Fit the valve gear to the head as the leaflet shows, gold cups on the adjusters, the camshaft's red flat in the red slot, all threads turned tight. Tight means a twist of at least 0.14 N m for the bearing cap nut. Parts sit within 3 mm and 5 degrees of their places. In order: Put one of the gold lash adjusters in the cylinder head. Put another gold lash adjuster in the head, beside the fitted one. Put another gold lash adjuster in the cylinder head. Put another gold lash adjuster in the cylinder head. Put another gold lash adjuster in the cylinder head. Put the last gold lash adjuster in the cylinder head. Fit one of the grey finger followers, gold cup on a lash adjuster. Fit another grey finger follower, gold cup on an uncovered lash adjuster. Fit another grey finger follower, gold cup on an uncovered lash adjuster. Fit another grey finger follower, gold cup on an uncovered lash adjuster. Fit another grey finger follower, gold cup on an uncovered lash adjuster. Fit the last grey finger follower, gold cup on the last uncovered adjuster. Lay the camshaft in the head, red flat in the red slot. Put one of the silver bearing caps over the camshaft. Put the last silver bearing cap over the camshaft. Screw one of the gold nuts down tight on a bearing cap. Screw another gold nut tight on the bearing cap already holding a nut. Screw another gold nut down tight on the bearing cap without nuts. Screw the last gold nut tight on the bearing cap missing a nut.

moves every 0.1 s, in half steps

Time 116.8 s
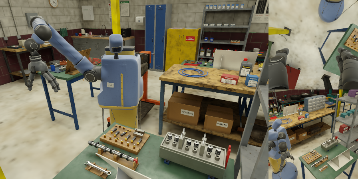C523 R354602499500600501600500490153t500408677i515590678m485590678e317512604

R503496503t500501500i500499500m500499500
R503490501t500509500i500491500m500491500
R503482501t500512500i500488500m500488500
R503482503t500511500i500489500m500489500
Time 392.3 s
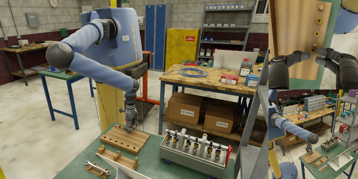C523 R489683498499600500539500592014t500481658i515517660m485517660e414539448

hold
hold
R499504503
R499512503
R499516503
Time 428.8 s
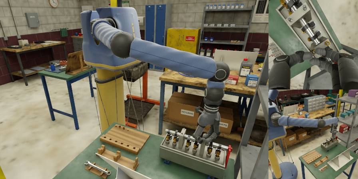C523 R583644421499600500595501532000t500487659i515515662m485500656e484529455

R496500506500598500500e503528503
R496500506499598498500
R497500508499592498500e502514499
R497500508500580500500e510486502
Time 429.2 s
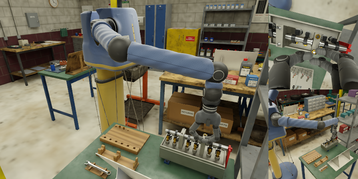C523 R582644422500600501592500461000t500488659i515515662m485500656e482533454

R499500507500570500500e514470502
R501500506500566500500e515468504
R501498506500566500500e514466507
R501498506500566500500e515476504
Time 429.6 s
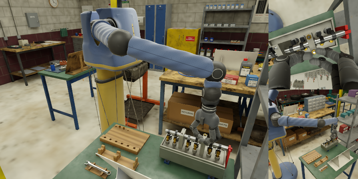C523 R581644423500600501561501420000t500487659i515515662m485499656e483525454

R501500506500554500500
R501500506500528500500
R502500504
hold
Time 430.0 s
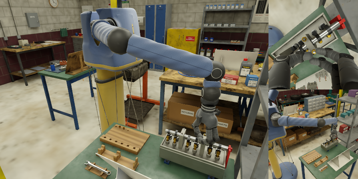C523 R581645423500600501539501408000t500487659i515516662m485499656e482524453

hold
Rt500509495i500489494m500497498
Rt500501500i500499500m500499500
Rt500498500i500501500m500501500
Rt500497500i500503500m500503500
Rt500496500i500505500m500504500
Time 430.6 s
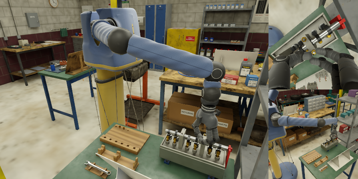C523 R581645423500600501539501408000t500486659i515515662m485500656e483524454

Rt500494500i500508500m500512501
Rt500496499i500507499m500514502
Rt500498499m500512503
Ri500498499m500508502
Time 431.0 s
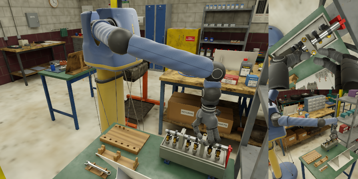C523 R581645423500600501539501408015t500481659i515523661m485513658e482524454

Ri500495500m500504502
Ri500495500
hold
hold
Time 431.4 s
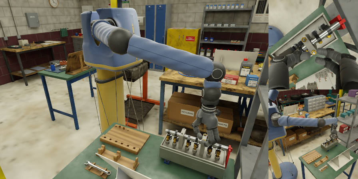C523 R581645423500600501539501408014t500481659i515518660m485517660e483524454

R500482504
R496470506498498501500
R490460511498494501500
R481458520500486500500e481474493
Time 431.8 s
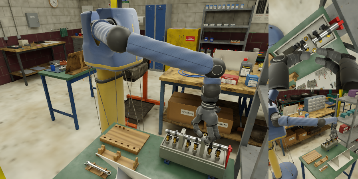C523 R581640424500600500541500409014t500481659i515518660m485517660e480522453

R463474530500476500500e464476488
R449492543500466500500
R433506555501454502500
R424510564503446501500
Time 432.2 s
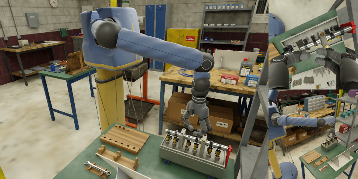C523 R570638432500600500563500422014t500481659i515518660m485517660e468517449

R419512568503444501500e423496485
R416512572501444502500e429492489
R416512572501442502500e430496491
R418514571503442501500e430498492
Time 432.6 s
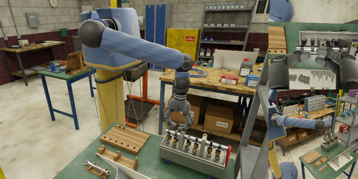C523 R552641446500600499590500455014t500481659i515518660m485517660e451515447

R418520571503442501500e431504494
R418522571501442502500e437504496
R417526569501444502500e445510499
R419530568503444501500e443512500
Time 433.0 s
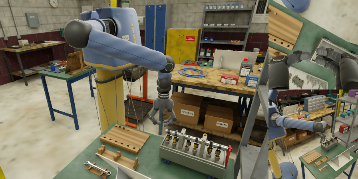C523 R534646461500600499600500497014t500481659i515518660m485517660e437515446

R421534567503444501500
R421536567501446502500
R419538568501446502500
R422536569501446502500e449518504
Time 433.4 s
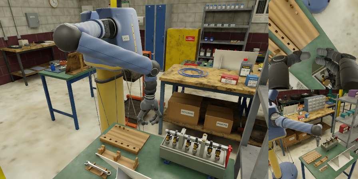C523 R516654475500600500592500539014t500481659i515518660m485517660e425519446

R421536567501446502500e455518503
R421536567501446502500e454520506
R419536568502444499500e449524508
R419534568502444499500e446522507
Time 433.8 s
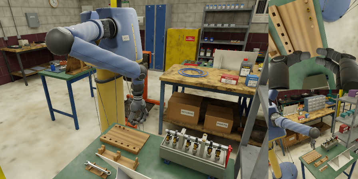C523 R499663489499600500568501573014t500481659i515518660m485517660e416523447

R421534567500446500500e449528508
R426532565501450502500e452530511
R437530555501456502500e450538512
R448528546500464500500e440552519
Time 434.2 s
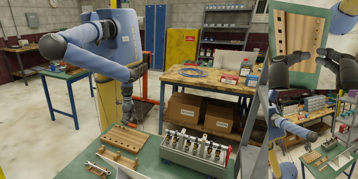C523 R483670502499600500537500593014t500481659i515518660m485517660e407530448

R464536532500476500500e452552515
R479540516500488500500e472540511
R494536507500494500500e491524504
R498528505e494512501
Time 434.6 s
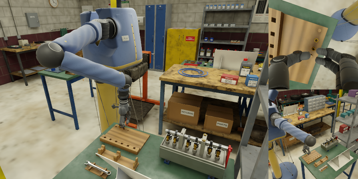C523 R477679506499600500524500597014t500481659i515518660m485517660e403539450

R502512504
R499502503
hold
hold
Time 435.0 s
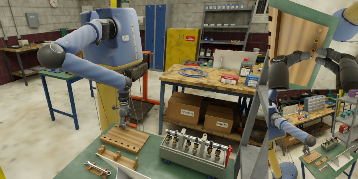C523 R477681506499600500524500597014t500481659i515518660m485517660e403540450

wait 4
R501498502
hold
hold
hold
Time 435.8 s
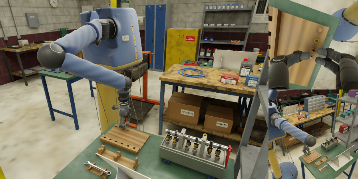C523 R478681506499600500524500597014t500481659i515518660m485517660e403540450

R501506502
R501514502
R502516504
R502514504
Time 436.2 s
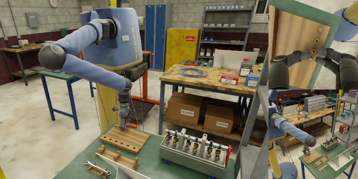C523 R478684506499600500524500597014t500481659i515518660m485517660e404541450

R499508503
hold
hold
Rt500504500i500495500m500496500
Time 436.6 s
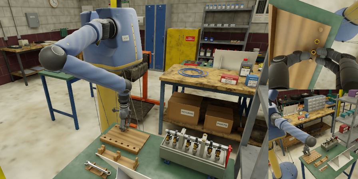C523 R478685506499600500524500597014t500481659i515518660m485517660e404542450

Rt500505500m500495500
Ri500494500m500495500
Rt500504500i500494500m500495500
Rt500499500i500499500m500495500
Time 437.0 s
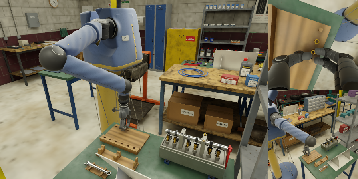C523 R478685506499600500524500597005t500485659i515513661m485512660e404542450

Rm500495500
Rt500501499i500497498m500500499
Rt500504498i500496498m500500499
Rt500505497i500495497m500499498
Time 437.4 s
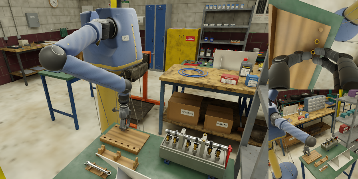C523 R478685506499600500524500597004t500484659i515513661m485509659e404542450

Rt500505497
Rt500506497i500494497
hold
hold
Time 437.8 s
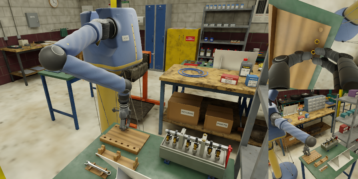C523 R478685506499600500524500597003t500485659i515513661m485507658e404542450

R501484502
R503470501500498500500
R510454498500490500500
R518446492500480500500
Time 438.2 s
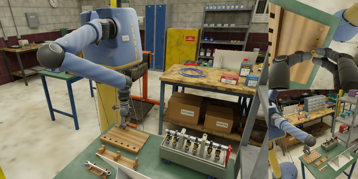C523 R479678505500600500519500598003t500485659i515513661m485507658e403539450

R533454480500466500500e511470495
R548464469500450500500
R564464457498432501500
R574460450498420501500
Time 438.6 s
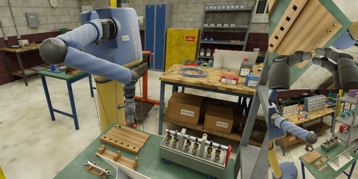C523 R491670497500600500477500597003t500485659i515513661m485507658e408534449

R579458448499412503500e551472487
R581456447500408500500e550464490
R583454446500408500500e548462489
R582454444498408501500
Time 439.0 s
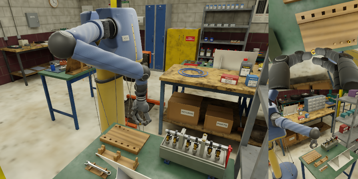C523 R508661485500600500420500560003t500485659i515513661m485507658e420526446

R580456445497410499500
R579458446499412498500e547468496
R577458447499412498500e552466498
R577456447497412499500e555464499
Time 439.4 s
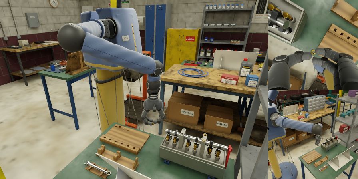C523 R526652472501600500400501498003t500485659i515513661m485507658e431519446

R577456447497412499500
R578456449497412499500
R578458449497414499500
R578458449500414500500e567464507
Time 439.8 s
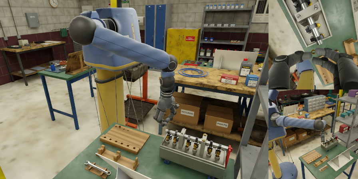C523 R543644461501600501422501437003t500486659i515513661m485507658e444512446

R574458450500414500500
R569460453497420499500
R560464459497430499500
R551470468497442499500t500504498i500492496
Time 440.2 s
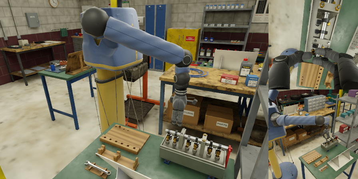C523 R558636451501600501469501405003t500485659i515513661m485507658e458504448

R537480476497456499500
R523502487500472500500
R512522492500484500500
R506532499e523516503
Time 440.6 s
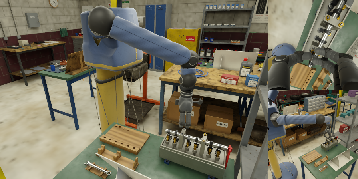C523 R562639447500600501488501401003t500485659i515513661m485507658e464503450

R501528502
R500514504
hold
R499496503
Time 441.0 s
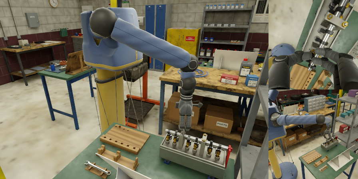C523 R562642447500600501488501401003t500485659i515513661m485507658e466504450

hold
hold
hold
R499500503
R498504501
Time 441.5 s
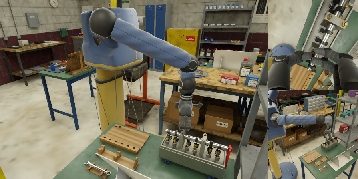C523 R562643447501600501487501401003t500485659i515513661m485507658e466505450

R498506501
R499506503
hold
hold
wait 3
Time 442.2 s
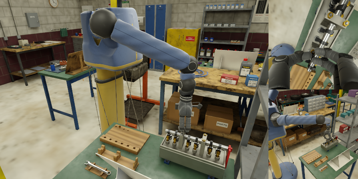C523 R562644447501600501487501401003t500485659i515513661m485507658e466505450

R501498506500538500500t500507496i500492495m500498499
R502498510500578500500t500508495i500491495m500497499
R504498509500596500500t500509495i500490495m500496499
R506498508500598500500
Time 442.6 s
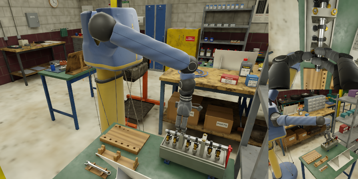C523 R562644448501600501444501417002t500485659i515513661m485505657e464510449

R506498508500600500500e499528498
R507498506500600500500e502526499
R507498506500600500500e502528499
R508498503500600500500
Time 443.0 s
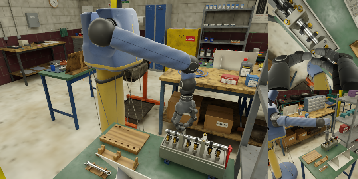C523 R564644449501600500403501476000t500485659i515513661m485503657e463515449

R508498503500598500500
R507498501500598500500
R506498499500600500500
R506498499500600500500e506526499
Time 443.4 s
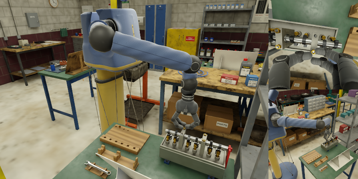C523 R565644449500600499412500548000t500486659i515513661m485503657e463521448

R504498498500598500500
R504498498500598500500
R501498497500598500500e504524500
R501498497500598500500
